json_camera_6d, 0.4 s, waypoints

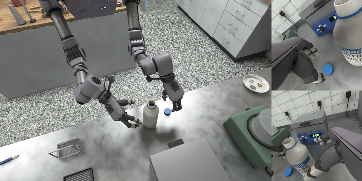R -2 99 670, 79 23 57, 19 79 -58, 96, tips 15 -10 124, 25 101 126, 5 104 125, -11 40 66, -27 37 60. L 168 69 745, 3 59 81, -55 -67 51, 54, tips 15 -12 125, 24 -81 125, 5 -81 125, -11 -40 66, -27 -37 60. Base. Camera 1634, -3 -59 -81
{"right": {"position": [-0.002, 0.099, 0.670], "rotation": [0.579, -0.572, -0.581, 0.194, 0.788, -0.584], "gripper": 0.096, "thumb": [0.015, -0.010, 0.124], "index": [0.025, 0.101, 0.126], "middle": [0.005, 0.104, 0.125], "ring": [-0.011, 0.040, 0.066], "little": [-0.027, 0.037, 0.060]}, "left": {"position": [0.168, 0.069, 0.745], "rotation": [-0.837, 0.460, -0.298, -0.547, -0.668, 0.505], "gripper": 0.054, "thumb": [0.015, -0.012, 0.125], "index": [0.024, -0.081, 0.125], "middle": [0.005, -0.081, 0.125], "ring": [-0.011, -0.040, 0.066], "little": [-0.027, -0.037, 0.060]}, "base": [0.000, 0.000, 0.000]}

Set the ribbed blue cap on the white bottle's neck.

{"right": {"position": [0.001, 0.115, 0.692], "rotation": [0.579, -0.572, -0.581, 0.194, 0.789, -0.584], "gripper": 0.096, "thumb": [0.015, -0.009, 0.124], "index": [0.026, 0.103, 0.126], "middle": [0.005, 0.104, 0.125], "ring": [-0.011, 0.040, 0.065], "little": [-0.027, 0.037, 0.059]}, "left": {"position": [0.169, 0.085, 0.768], "rotation": [-0.837, 0.460, -0.298, -0.547, -0.668, 0.505], "gripper": 0.054, "thumb": [0.015, -0.013, 0.125], "index": [0.023, -0.082, 0.125], "middle": [0.005, -0.081, 0.125], "ring": [-0.011, -0.040, 0.065], "little": [-0.027, -0.037, 0.059]}, "base": [0.000, 0.000, 0.000]}
